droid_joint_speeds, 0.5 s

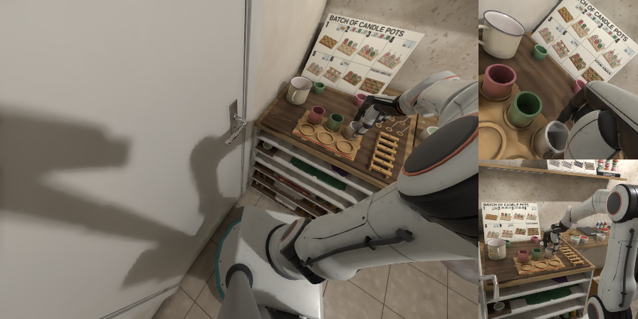R joints 31 0 115 17 39 -52, 563 -216 73, 0 0 -100, 99 -13 0, 33, tips 21 30 177, 21 104 178, 9 65 89, -15 61 80, -31 60 72. Torso joints 377. Camera 7 170 578, 50 11 -86, 21 -98 0

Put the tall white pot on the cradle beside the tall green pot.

[0.00, 0.00, 0.00, 0.01, 0.00, -0.01, 0.69, -0.002, -0.043, 0.005, -0.003, 0.039, 0.004, 0.000, -0.002, 0.006, 0.001, -0.003, 0.005, -0.001, -0.002, 0.004, 0.000]
